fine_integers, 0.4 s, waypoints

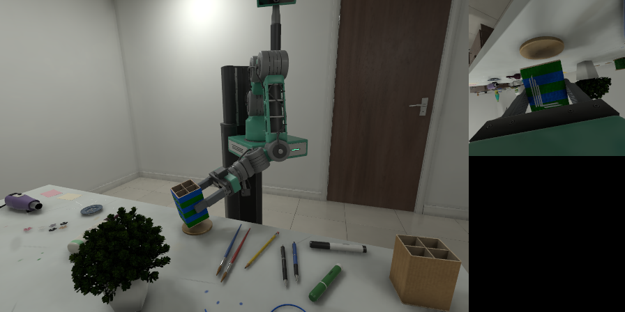R 369 -402 90, 15 -93 -34, 98 18 -7, 78. Camera 1009 -512 392, -90 35 -25, 37 93 -4
36888,-40229,8970,12646,16054,-9749,7800

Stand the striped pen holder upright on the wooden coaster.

36951,-38816,8386,11595,13864,-10266,7400
